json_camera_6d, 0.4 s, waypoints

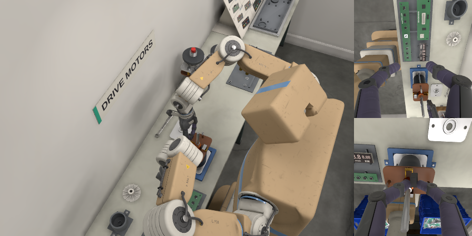R 60 71 1391, 17 60 78, 43 -76 49, 9, tips 0 -12 146, 0 14 146. L -8 237 1133, 4 56 83, -90 -34 27, 46, tips 0 31 146, 0 -31 146. Base. Camera 1388, -4 -56 -83
{"right": {"position": [0.060, 0.071, 1.391], "rotation": [-0.885, -0.257, 0.388, 0.433, -0.758, 0.487], "gripper": 0.009, "thumb": [0.000, -0.012, 0.146], "index": [0.000, 0.014, 0.146]}, "left": {"position": [-0.008, 0.237, 1.133], "rotation": [-0.436, 0.757, -0.487, -0.899, -0.343, 0.271], "gripper": 0.046, "thumb": [0.000, 0.031, 0.146], "index": [0.000, -0.031, 0.146]}, "base": [0.000, 0.000, 0.000]}

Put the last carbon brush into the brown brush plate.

{"right": {"position": [0.061, 0.086, 1.386], "rotation": [-0.884, -0.259, 0.388, 0.436, -0.754, 0.491], "gripper": 0.000, "thumb": [0.000, -0.008, 0.145], "index": [0.000, 0.008, 0.144]}, "left": {"position": [-0.008, 0.236, 1.133], "rotation": [-0.436, 0.761, -0.481, -0.899, -0.343, 0.272], "gripper": 0.046, "thumb": [0.000, 0.031, 0.146], "index": [0.000, -0.031, 0.146]}, "base": [0.000, 0.000, 0.000]}
